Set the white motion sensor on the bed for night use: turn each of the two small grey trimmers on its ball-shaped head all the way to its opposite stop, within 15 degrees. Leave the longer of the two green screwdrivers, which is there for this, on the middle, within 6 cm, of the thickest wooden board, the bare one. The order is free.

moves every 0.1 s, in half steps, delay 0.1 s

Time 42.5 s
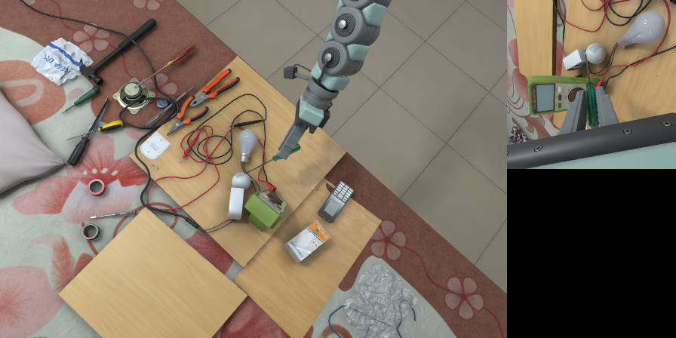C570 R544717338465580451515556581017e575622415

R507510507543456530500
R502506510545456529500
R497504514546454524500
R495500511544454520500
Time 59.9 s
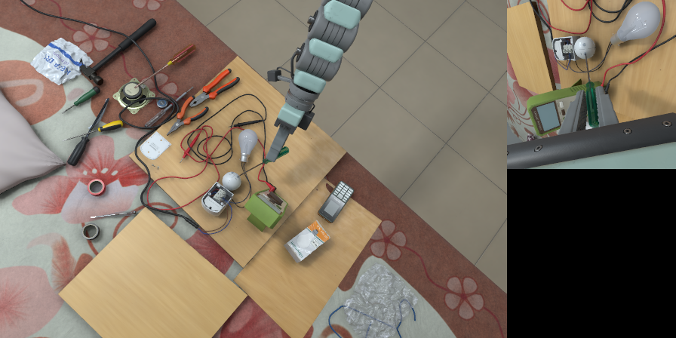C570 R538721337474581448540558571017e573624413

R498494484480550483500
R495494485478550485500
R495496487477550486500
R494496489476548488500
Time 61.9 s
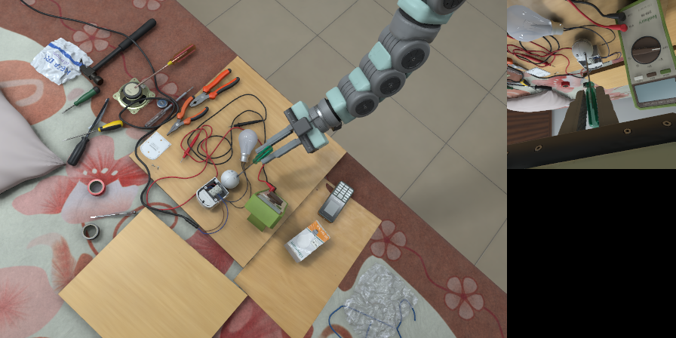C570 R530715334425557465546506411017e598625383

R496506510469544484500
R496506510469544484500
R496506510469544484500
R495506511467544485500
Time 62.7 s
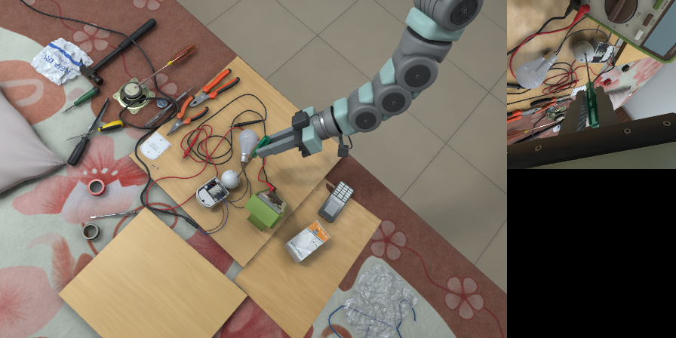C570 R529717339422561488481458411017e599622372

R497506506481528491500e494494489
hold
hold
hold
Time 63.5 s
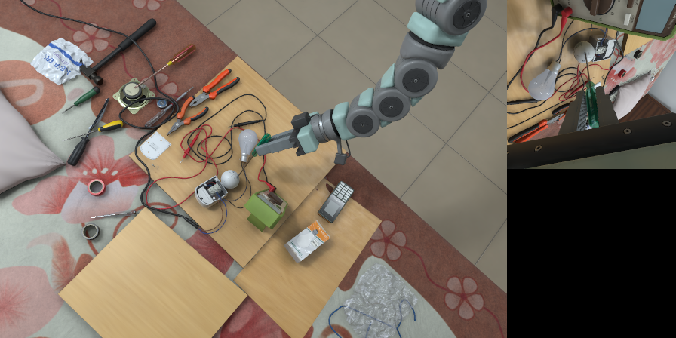C570 R530717340424564496462450422017e598621368

R502494469537500499500
R500494480524498501500
R500494492
R503496503
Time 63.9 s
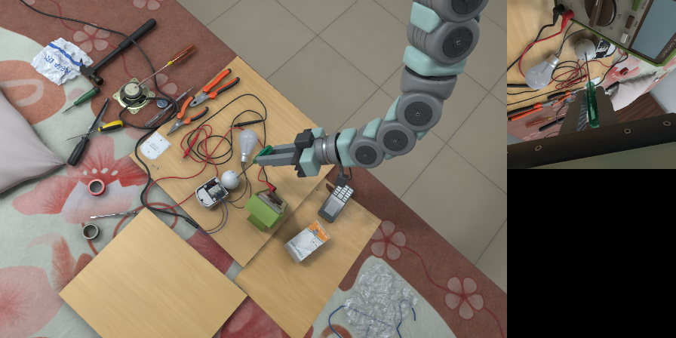C570 R530715333423563512461469413017e591621353

R500496500500500500500
hold
hold
hold
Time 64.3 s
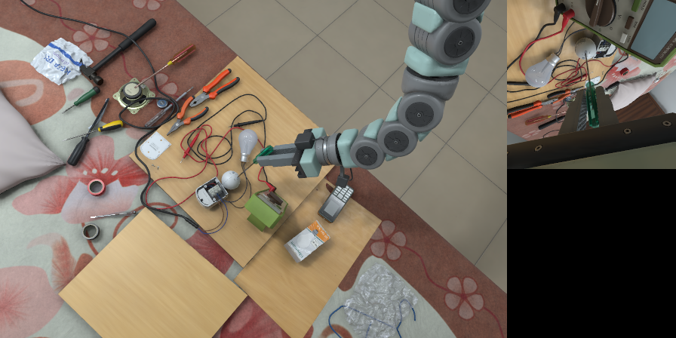C570 R530714333423563512462470413017e591620353

hold
hold
hold
R501500499
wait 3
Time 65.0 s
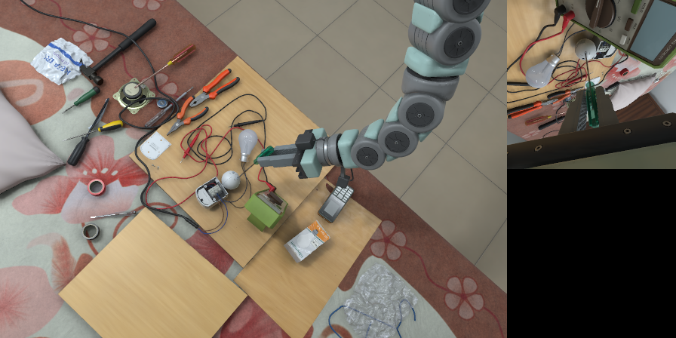C570 R530714333423563512462470413017e591620352

R507488501
R513476501
R514482503
R503492500
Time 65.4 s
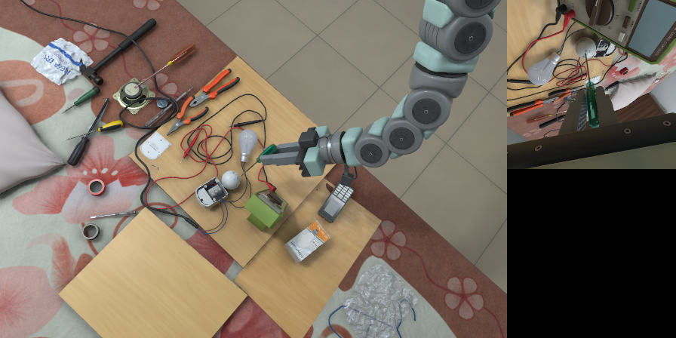C570 R533712334424564512461470413017e595618353

hold
hold
hold
R500472494496500499500
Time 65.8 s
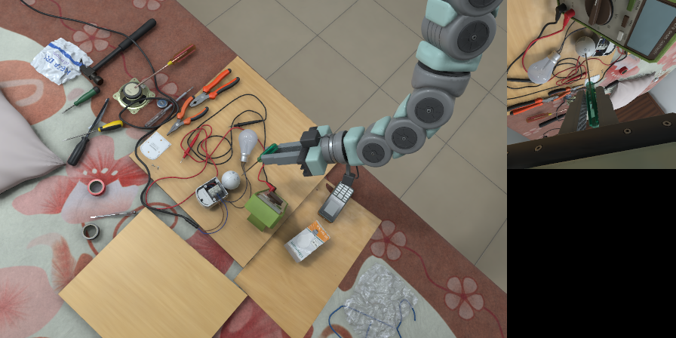C570 R532711334423563512462470413017e596617353

R500444489490500499500
R493436487480502498500
R474440484469502498500
R459446480459502494500
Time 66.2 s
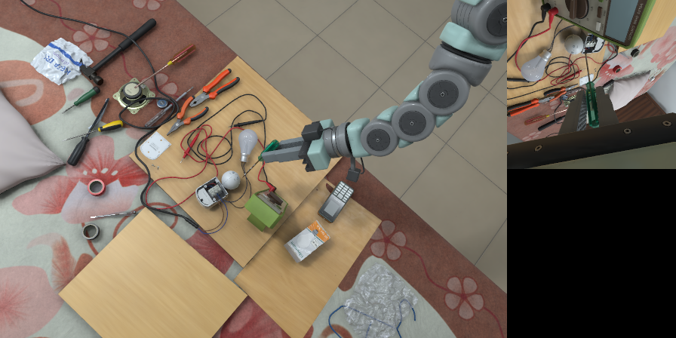C570 R531701331425566506460462417017e603609354

R447454474449504487500
R436462466442506483500
R430470461439508480500
R431478456441508477500e447484452
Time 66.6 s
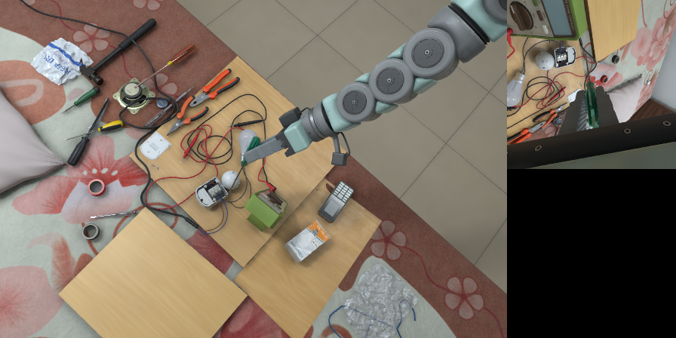C570 R519692325432572484451440437017e603599356

R431484451441510474500e428494437
R438494452443512470500
R439496445444514466500e404518450
R438498441445516462500e396524461
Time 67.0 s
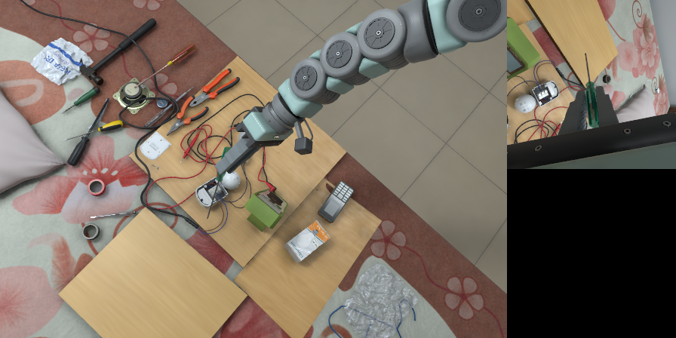C570 R505690315443572460435431469017e590598344

R441500438445518459500e390524464
R446498429445518459500
R445498425447520457500
R442496422450520457500
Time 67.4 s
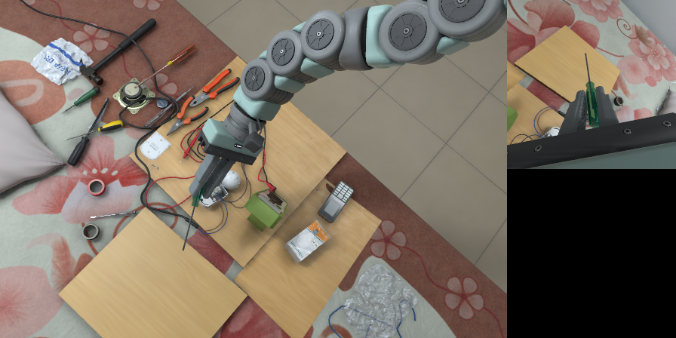C570 R493689302456567440415447503017e568602336

R446496412452518454500
R446492406454516456500
R446490406461514460500
R451494412468512467500
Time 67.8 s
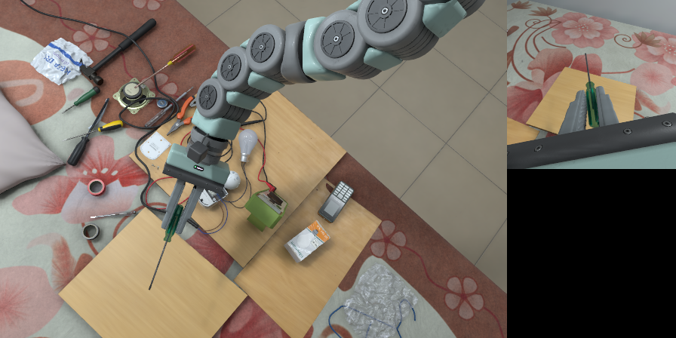C570 R481688283466556425406480528017e548607333

R454494420478508476500
R459496433485504483500
R475496457
hold
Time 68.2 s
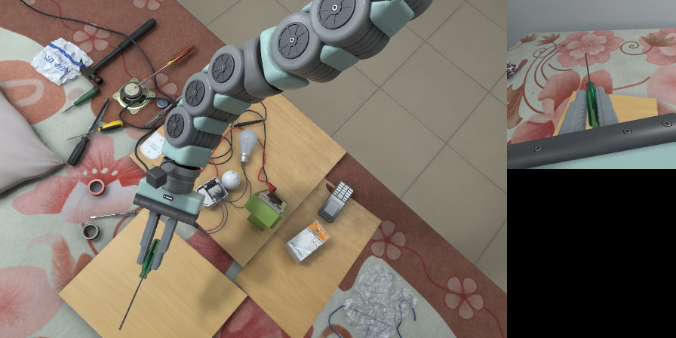C570 R473687267471550419406499534017e534610333

hold
hold
R500498497
R500502497
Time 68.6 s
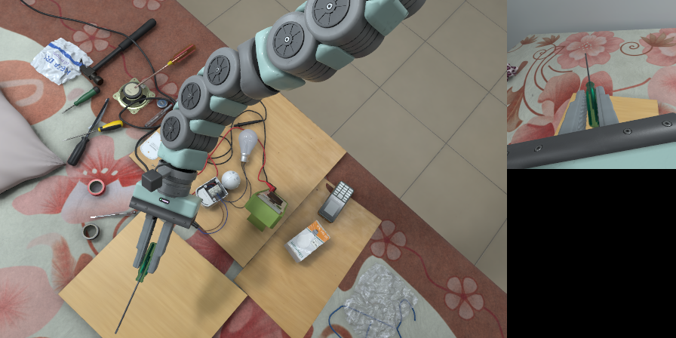C570 R472687267471550419406499534017e532611334

R500508497e498506496
R500520500e500518494
R500530500e501530496
R500540500e500540500
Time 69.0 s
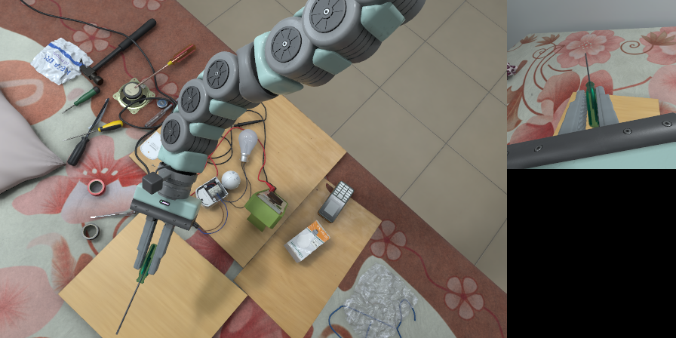C570 R472690267471550419406499534017e532613333

R500548500e500548503
R500556500e499554507
R500554500e499552504
R500552500e499548501
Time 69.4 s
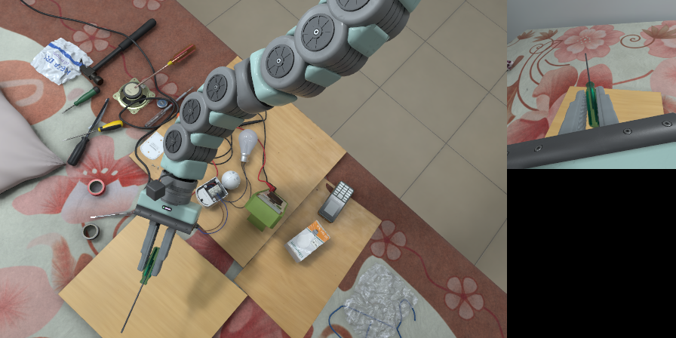C570 R472701267471550418406499534017e532623334

R500548503e500546500
R500546503e503544500
R501544501e501544499
R501544499e501544499
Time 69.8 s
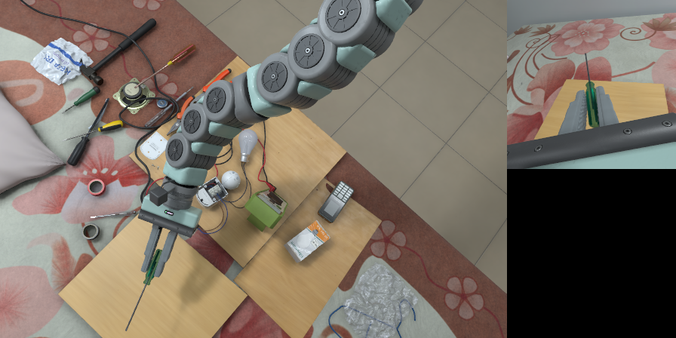C570 R472711267471550419406499534017e531633334

R500544500e500544500
R500546500e500544500
R500544500e500544500
R500542500e501542499
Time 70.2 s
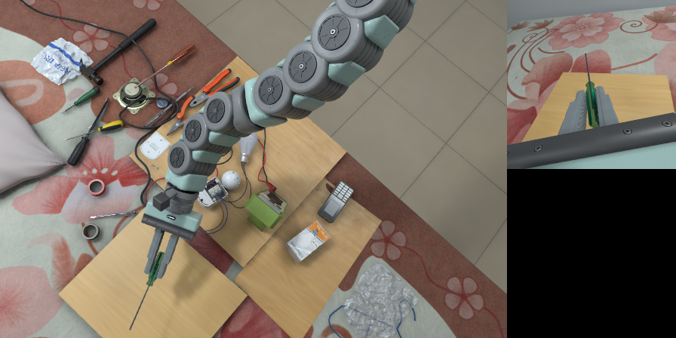C570 R472721267471550419406499534017e531642334

R500542500e501542499
R500546500e500546500
R500546500e500546500
R500544500e501544499
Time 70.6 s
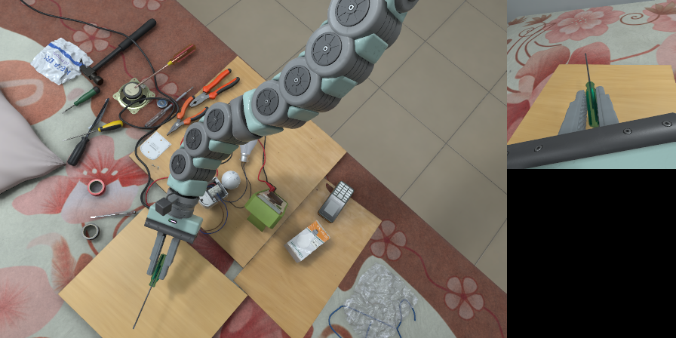C570 R472730267471550419406499534017e531652334

R500540500e503542497
R500534500e504536493
R500524500e503526494
R500512497
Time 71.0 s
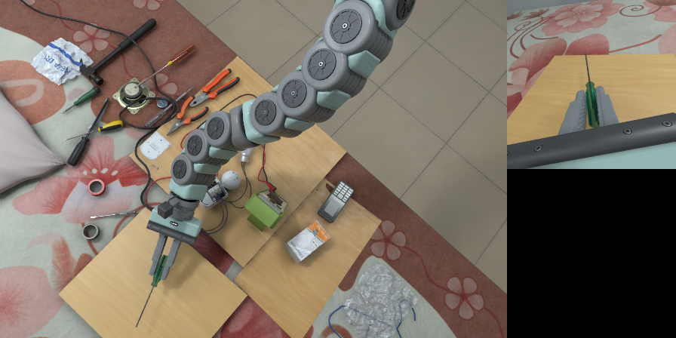C570 R472738267471550419406499534017e532660334

hold
hold
R500500500
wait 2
R501514499
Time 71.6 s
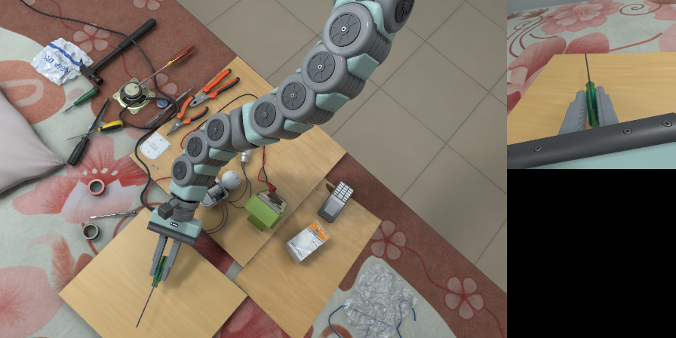C570 R472739267471550419406499534017e532662333

R501528499499502499500
R500538500
R499542504
R499532504
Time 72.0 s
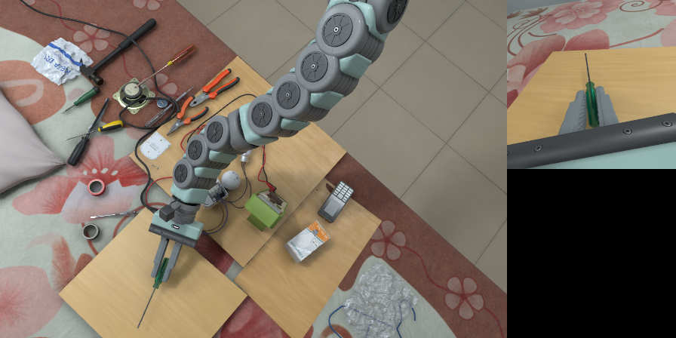C570 R472743266470550418406500534017e531666336

R502522504
hold
R499504501
R499502501
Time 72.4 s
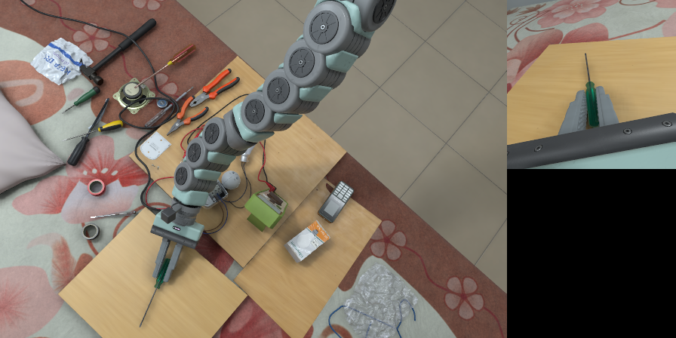C570 R473749267470550418406500534017e528670341

hold
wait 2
R500500500500500500525
R500500500
hold
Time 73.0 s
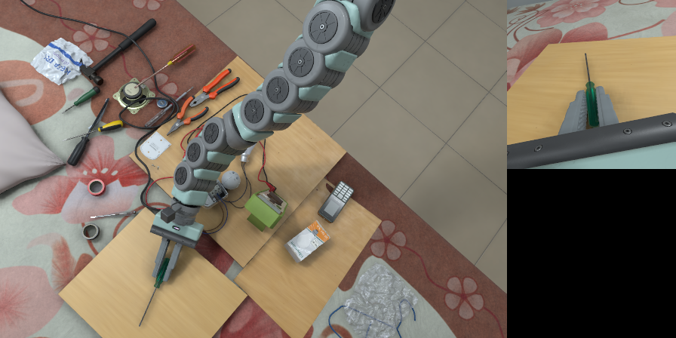C570 R472749267470550419406500535017e528670341

hold
hold
hold
hold
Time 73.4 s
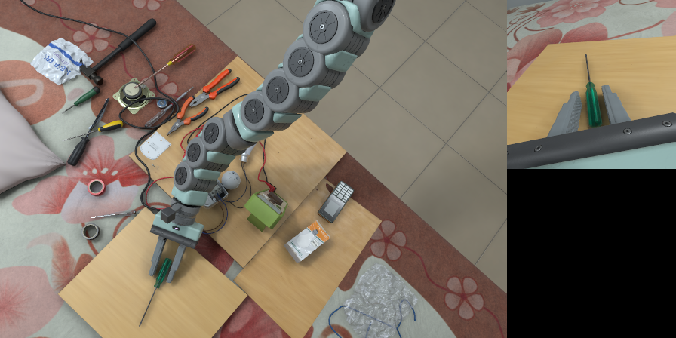C570 R472749267470550419406500534039e528670341

hold
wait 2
R500480503
R502458507
R507442515
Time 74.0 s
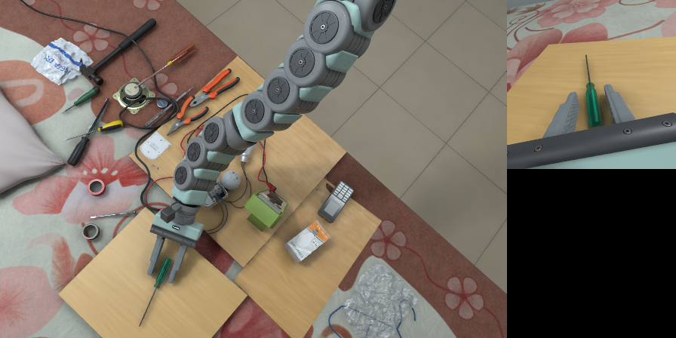C570 R472747267470550418406500534042e529669340

R511436527
R512438537
R514444538
R514452535
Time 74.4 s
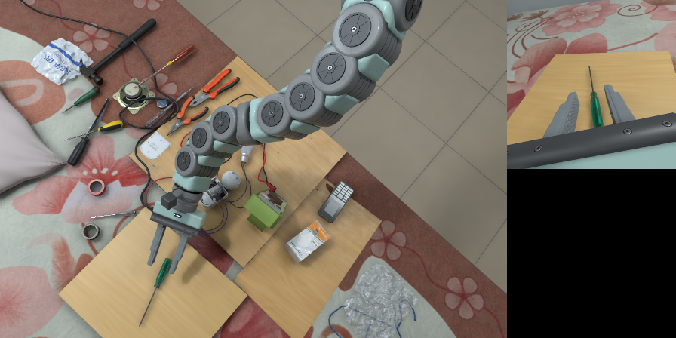C570 R474735272470550419406500534042e535658332

R513460529
R505476518
hold
hold
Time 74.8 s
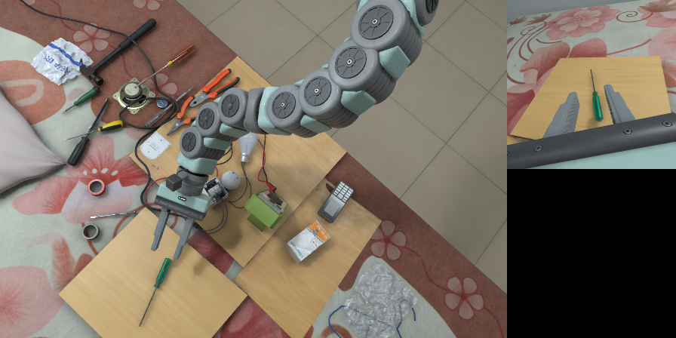C570 R476726279470550419406500535042e538652331

hold
hold
hold
hold
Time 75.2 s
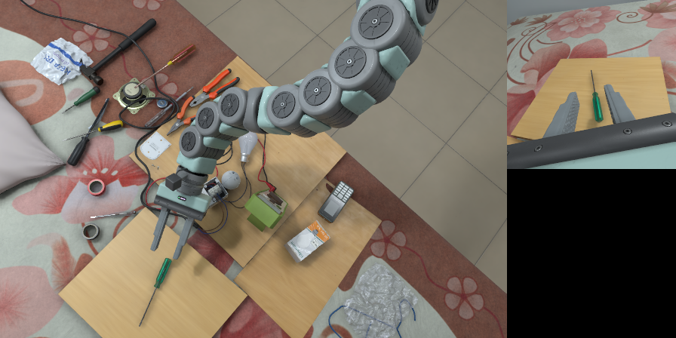C570 R476726279470550419406500534042e538652331

hold
hold
hold
hold
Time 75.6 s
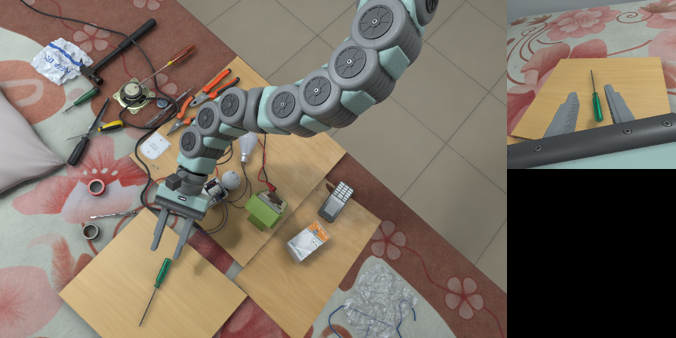C570 R476726279470550419406500534042e538652331

done
